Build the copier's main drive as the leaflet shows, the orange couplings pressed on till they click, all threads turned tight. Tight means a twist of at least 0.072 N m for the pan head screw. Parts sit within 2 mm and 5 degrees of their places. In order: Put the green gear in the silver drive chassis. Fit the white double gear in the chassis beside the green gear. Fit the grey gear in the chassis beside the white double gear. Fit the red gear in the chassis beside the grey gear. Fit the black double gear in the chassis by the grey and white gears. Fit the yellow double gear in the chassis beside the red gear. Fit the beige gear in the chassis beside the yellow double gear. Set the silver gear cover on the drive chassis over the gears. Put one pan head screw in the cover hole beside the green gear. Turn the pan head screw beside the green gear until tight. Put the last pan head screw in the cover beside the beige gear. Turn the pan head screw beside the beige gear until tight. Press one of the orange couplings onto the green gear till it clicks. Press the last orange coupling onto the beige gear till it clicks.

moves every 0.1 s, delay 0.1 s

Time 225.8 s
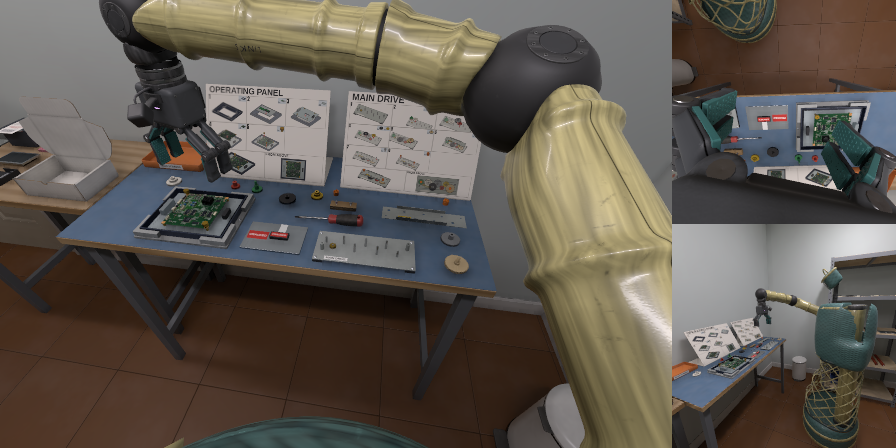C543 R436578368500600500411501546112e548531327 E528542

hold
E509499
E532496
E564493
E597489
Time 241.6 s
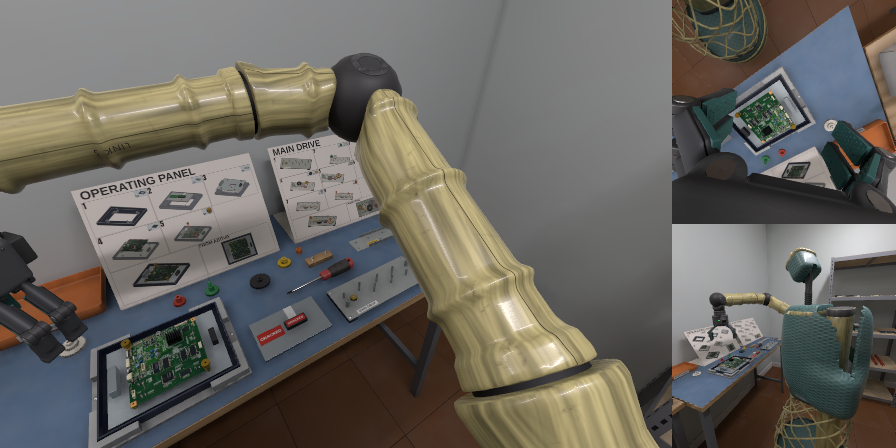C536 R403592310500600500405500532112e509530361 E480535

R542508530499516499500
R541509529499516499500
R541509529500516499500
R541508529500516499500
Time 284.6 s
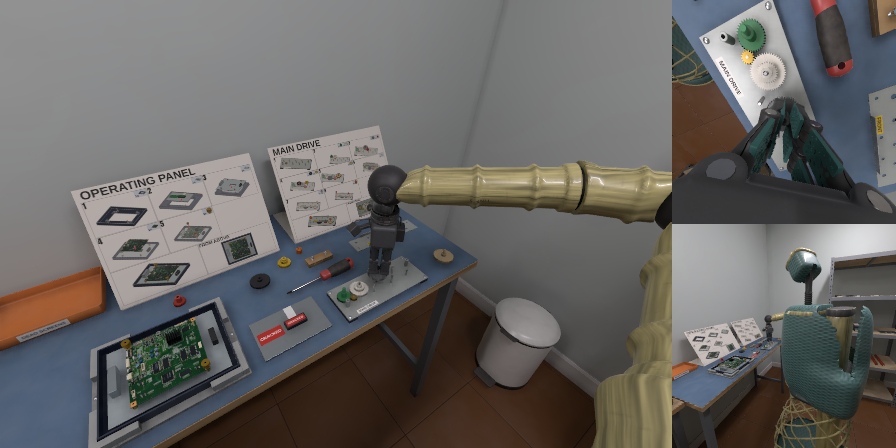C536 R528639390501600500512500599010e638563346 E480535

hold
hold
hold
hold
R500506500
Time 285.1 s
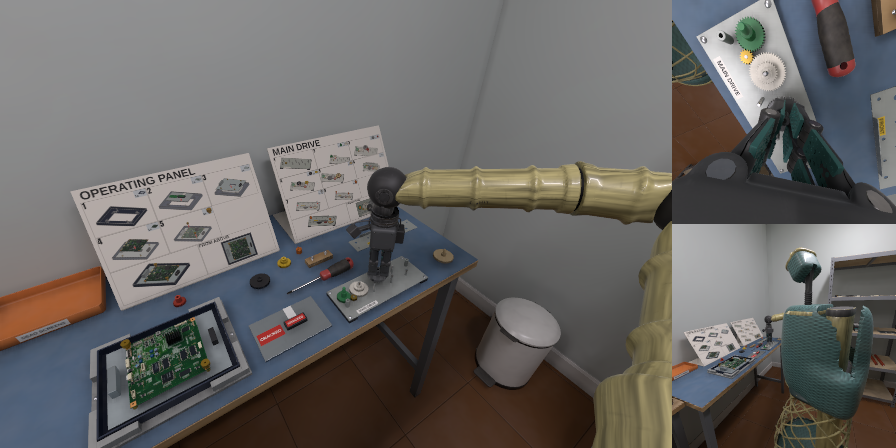C536 R528640390501600500512500599010e638563345 E480535

R500512500
R500513500
R500511499
R500506499
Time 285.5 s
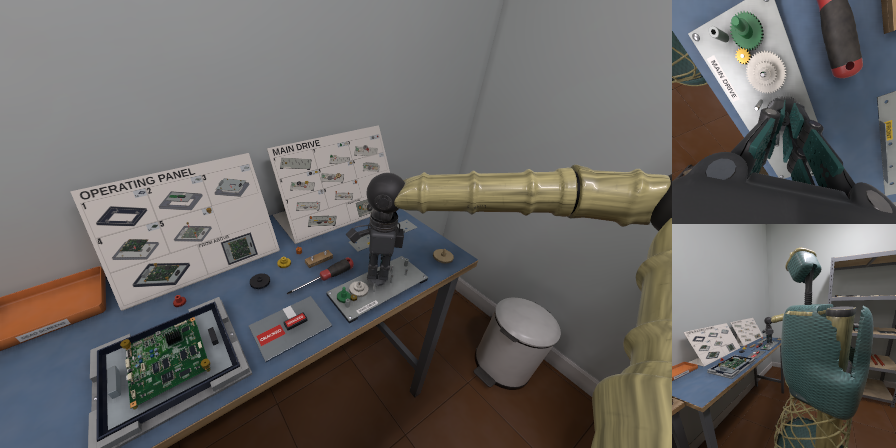C536 R528644390501600499512500599010e637564346 E480535

hold
hold
R500501500500500500510
R500501500500500500507
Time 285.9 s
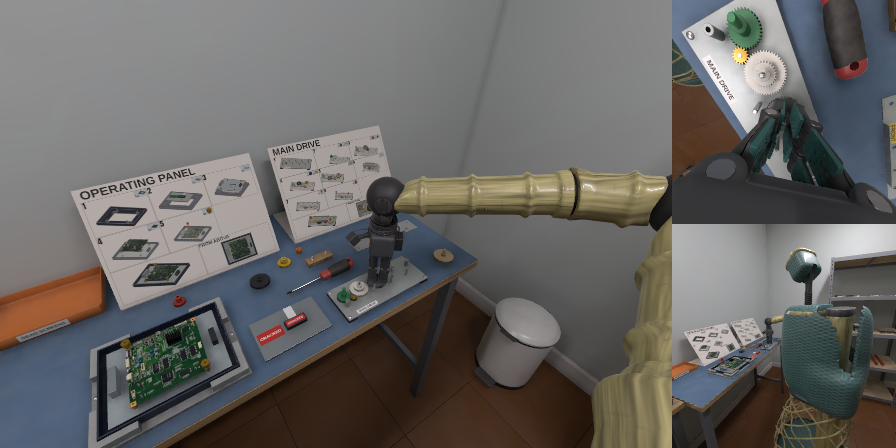C536 R528645390501600500512500599010e637565346 E480535

hold
hold
hold
hold
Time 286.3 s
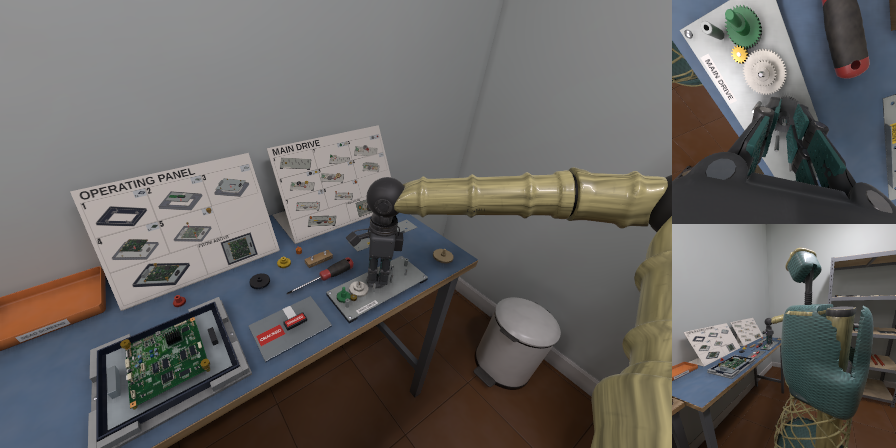C536 R528646390501600500512500599020e637565346 E480535

hold
hold
R499490499e501500499
R498479499e500498499
R492467498
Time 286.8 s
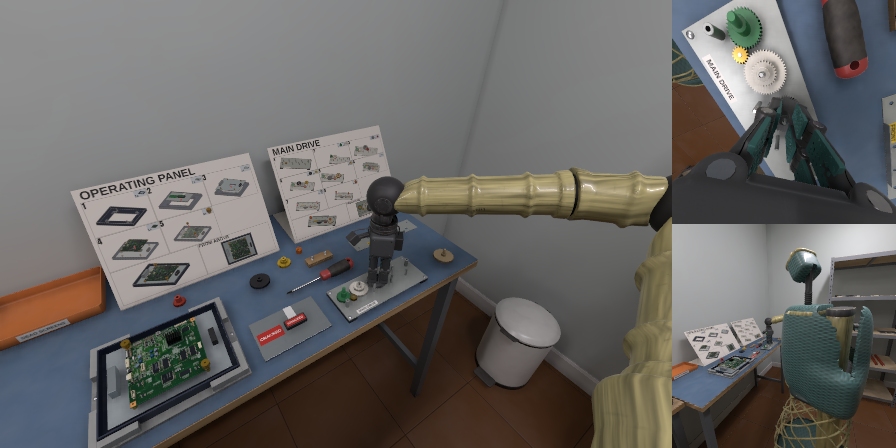C536 R528644390501600500512500599017e637565346 E480535

R483461498500500500540
R467471495500499500540
R453486493500499499540
R446496493499499499525
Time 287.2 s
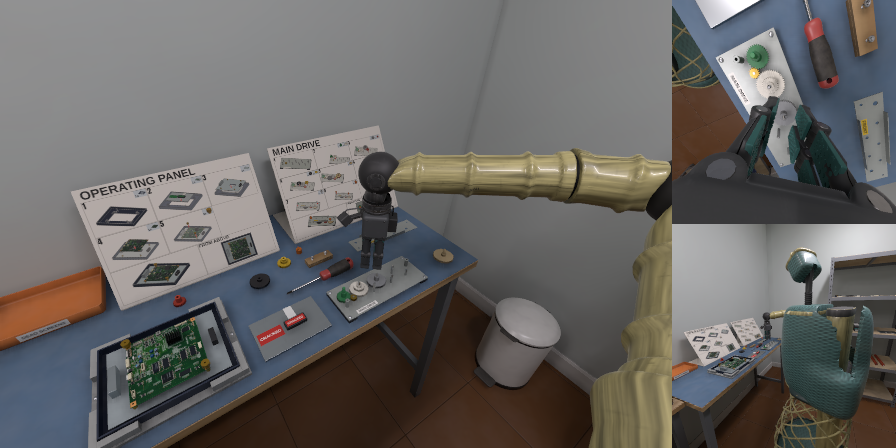C536 R520630389500600500511500599036e632559349 E480535

R445499493499499500500e455489528
R446500493500499501500e454494526
R445500492500498501500e452493524
R443500492e451492522
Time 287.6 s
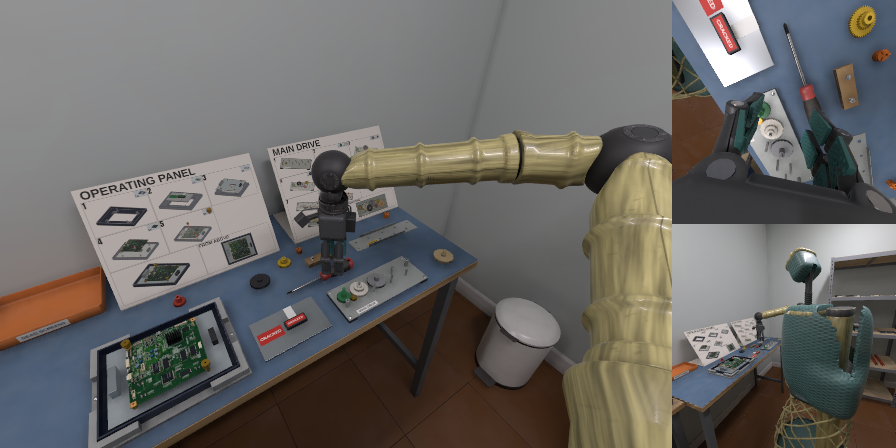C536 R497629386501600499510500600061e612553361 E480535

R444500492500499500500e449494520
R445500493
R445500493500498501500
R445500492
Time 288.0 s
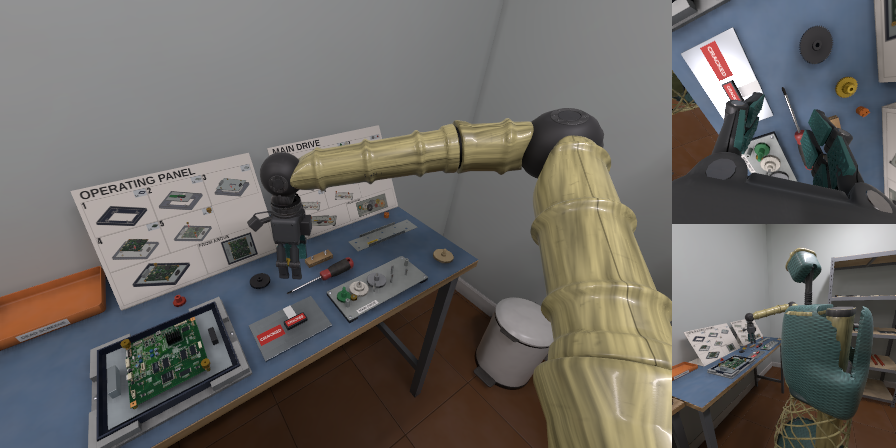C536 R472629383502600499508501600061e589550370 E480535

R446500492501499501500
R446500493501499501500e449502509
R446500493500499501500
R445500493500499501500
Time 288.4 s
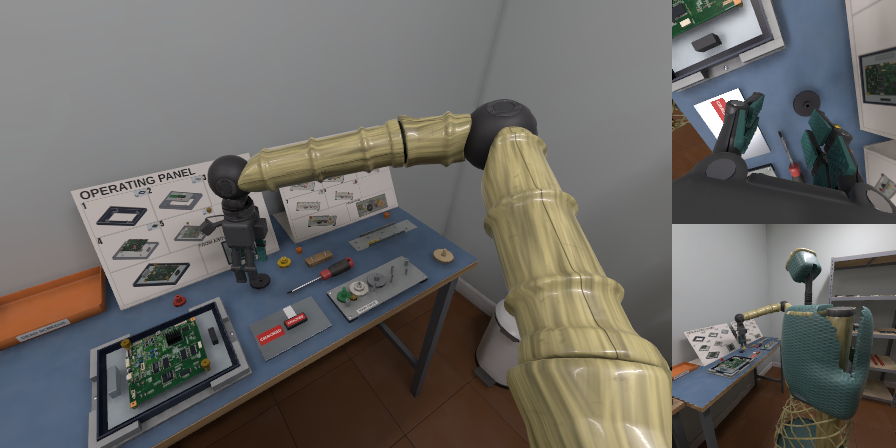C536 R448629379502600499506501600061e565548375 E480535

R445500493501498500500
R446500493
R448500493500499501500
R453500494500499501500
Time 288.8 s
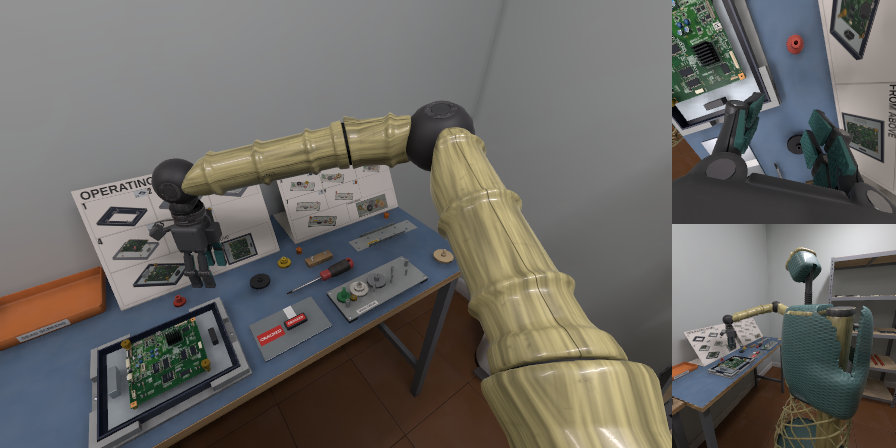C536 R424630376502600499504501600061e541549375 E480535

R461500496
R471502497501499501500
R481505498
R488509499
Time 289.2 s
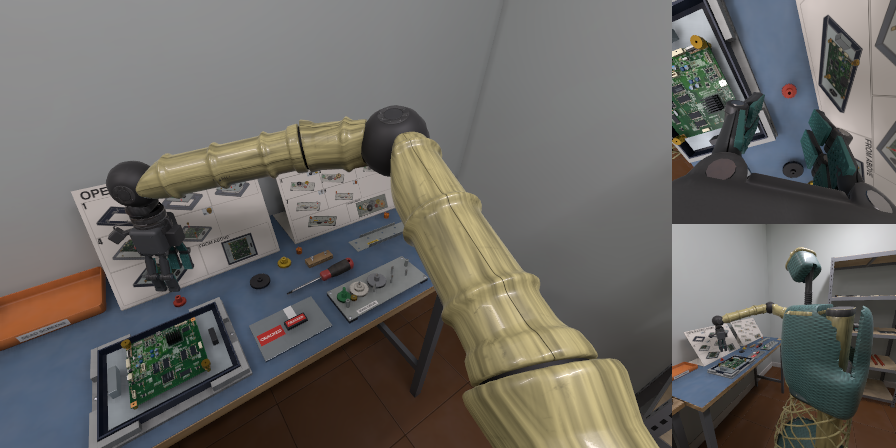C536 R406630373502600499502501600061e524550373 E480535

R492512500e492511501
R494514500
R497515499
R499514499
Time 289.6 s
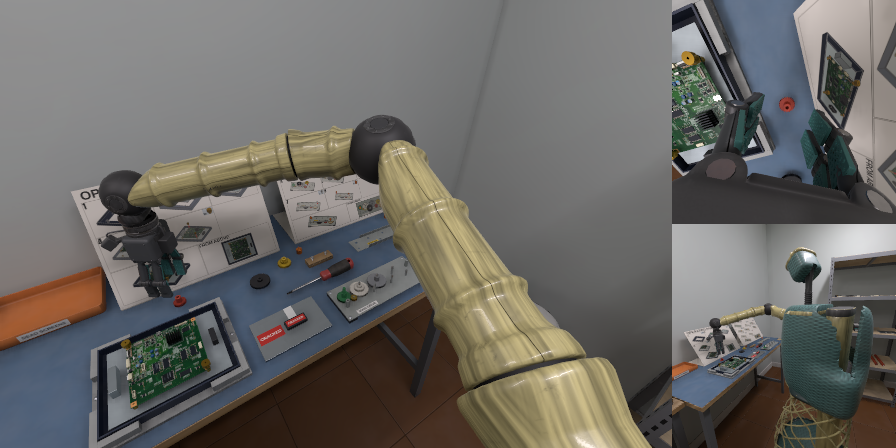C536 R402635373501600499502501600061e520554373 E480535

R500511500
R501507500
R501502500
hold
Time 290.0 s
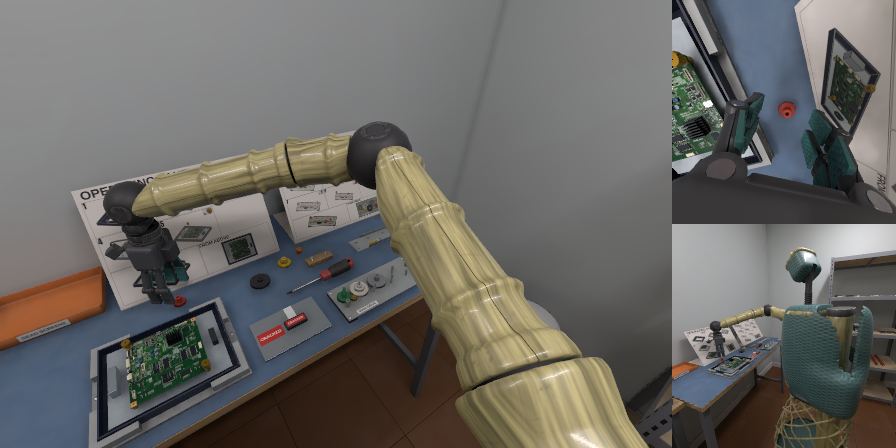C536 R402640373501600500502500600061e519556373 E480535

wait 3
R500500500
hold
R499501501
hold
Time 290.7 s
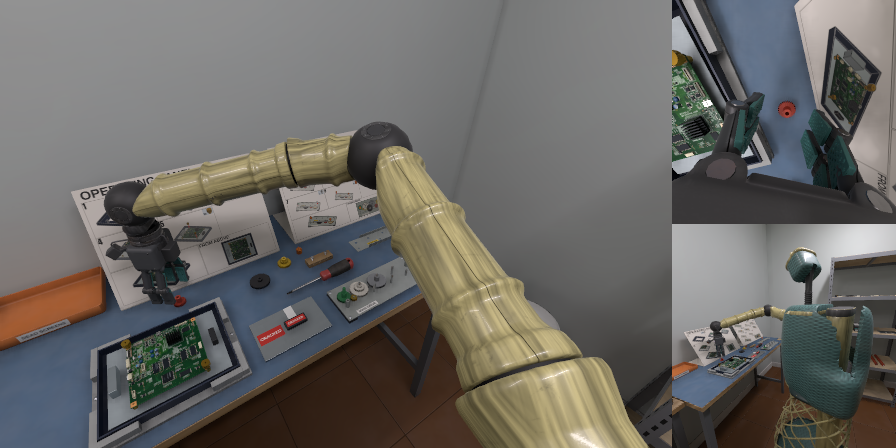C536 R402640373501600500502500600061e519557374 E480535

R499500499
hold
hold
R501505501500500500463
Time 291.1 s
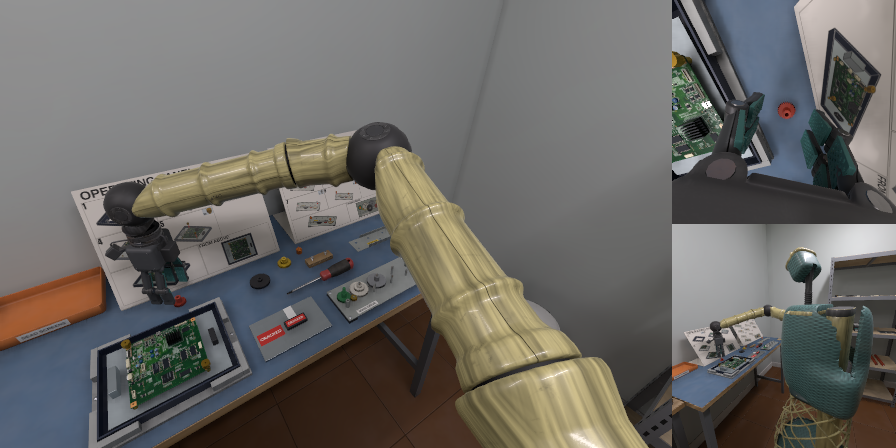C536 R402640373501600500502500600061e519557373 E480535

R502510502
R502515503
R501517502
R500514500
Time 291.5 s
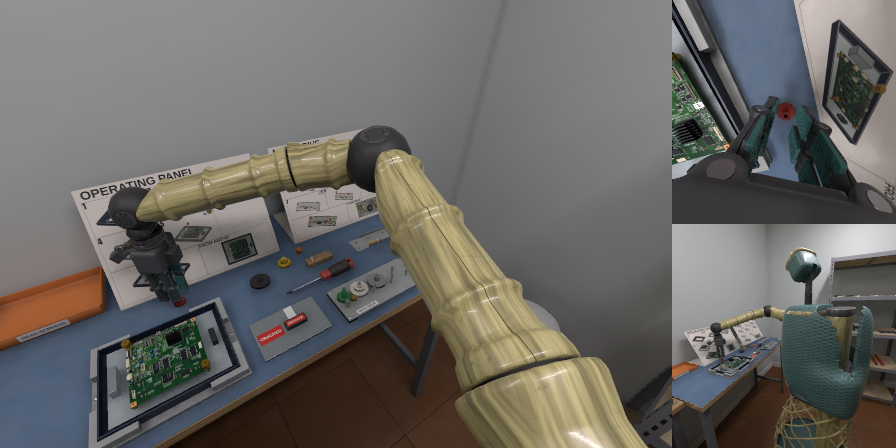C536 R402644374501600500502500600023e519559374 E480535

R500509500
R500504500
hold
R500500499500500500476
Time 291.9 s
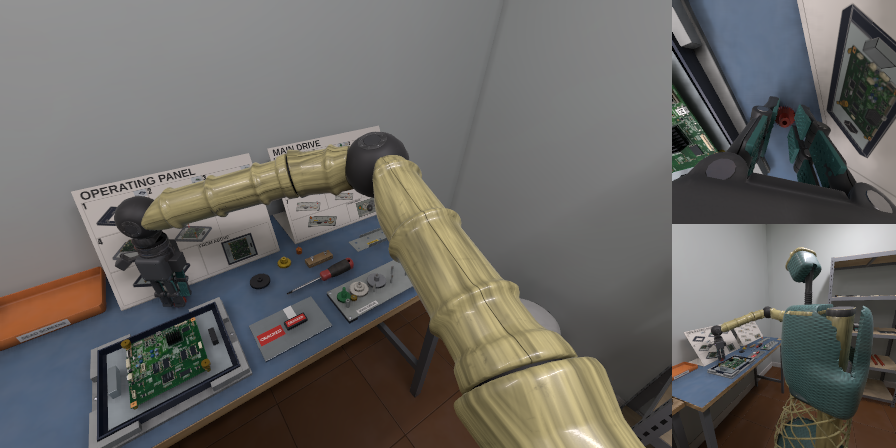C536 R402649374501600500502500600024e519561374 E480535

hold
hold
hold
hold
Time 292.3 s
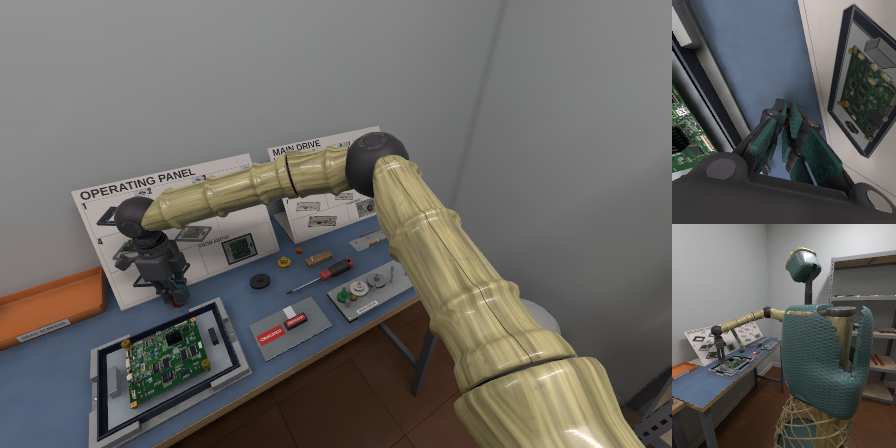C536 R402649374501600500502500600007e519561374 E480535

hold
R500491500
R500480500
R502466500
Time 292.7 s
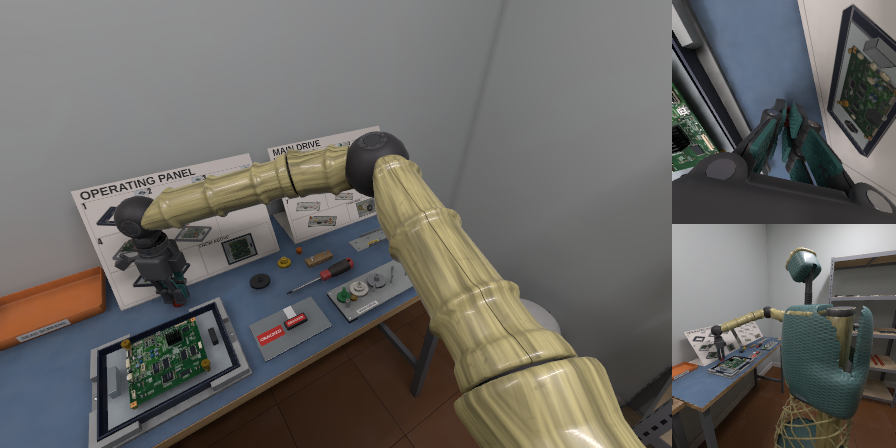C536 R402647374501600500502500600007e519560374 E480535

R507457500
R522461502
R538472504499501500500
R549486506
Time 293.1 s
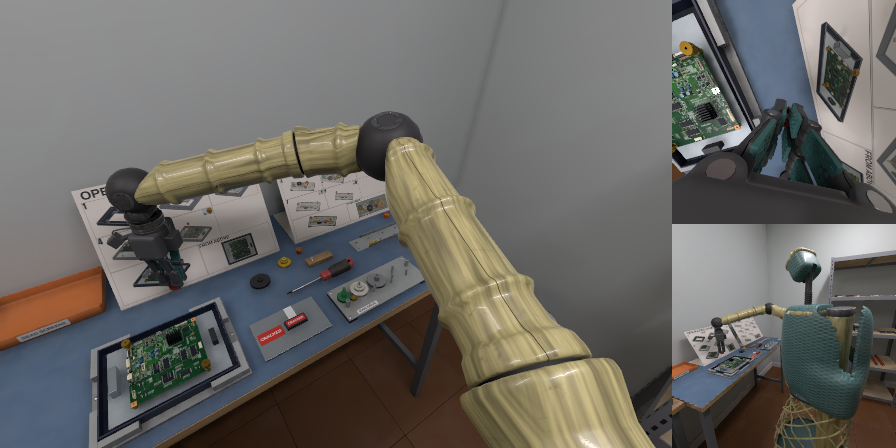C536 R407631374501600500502500600007e525551374 E480535

R553496507499501499500
R554500506500501499500e552499503
R554500506500502499500e553500501
R555500506e553501499
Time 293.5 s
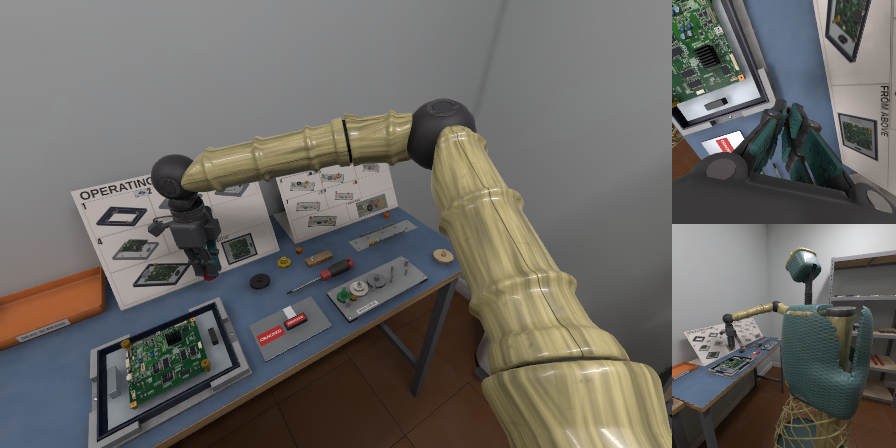C536 R429627377500600500504500600007e547548375 E480535

R555501506
R555502506499501499500
R555501506500502499500
R555500506
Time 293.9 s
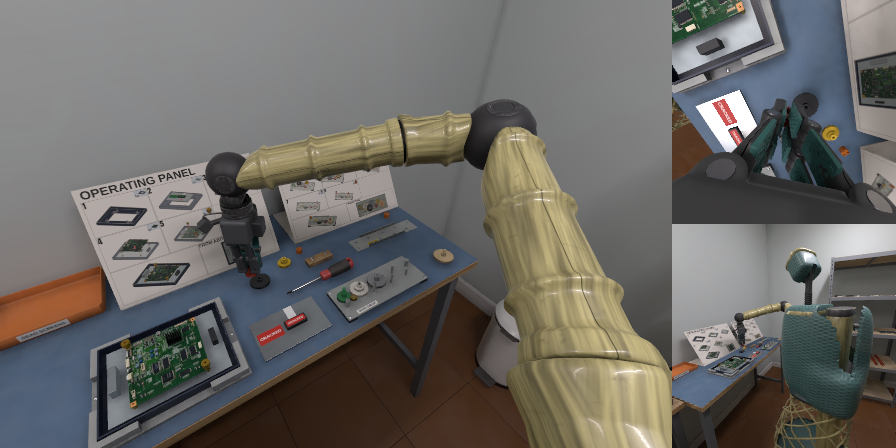C536 R453628380501600500505500600007e571548374 E480535

R555500506500501499500e552507488
R554501506499501499500
R554502507
R554501506500501499500
